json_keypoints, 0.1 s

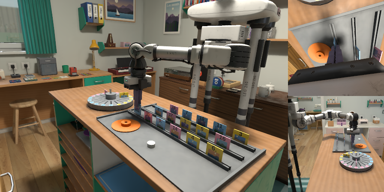R 715 -152 72, 1 0 -100, -97 24 -1, 2. Base. Camera 1288 346 336, -74 -60 -29, -63 77 2
{"arm": {"points": [714.1, -151.8, 192.4, 725.3, -154.9, 72.4, 704.2, -149.6, 72.3]}, "base": [0.0, 0.0, 0.000]}

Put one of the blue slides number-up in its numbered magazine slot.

{"arm": {"points": [713.5, -168.3, 234.9, 724.0, -170.7, 115.0, 704.3, -166.9, 114.8]}, "base": [-0.1, 0.1, 0.000]}
